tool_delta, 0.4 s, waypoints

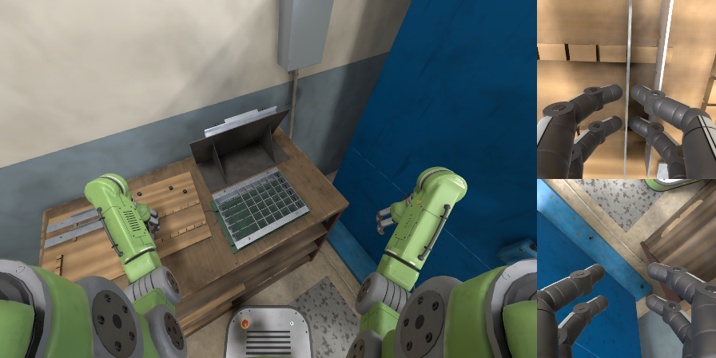R 419 662 287, 0 100 0, -97 0 22, 40, tips 18 -28 146, 18 28 147, -18 28 147, -18 -28 147. L -438 727 313, 0 100 -1, -90 0 -45, 7, tips 19 12 146, 18 -12 146, -18 -12 147, -18 12 147. Base. Head 0 53. Camera 769, 0 80 60, 100 -1 0

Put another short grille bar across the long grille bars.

R500500500499500500501t500500501i500500500m500500500r500500500 L500500501501499500493t500496500i500504500m500505500r500495500 B500500500
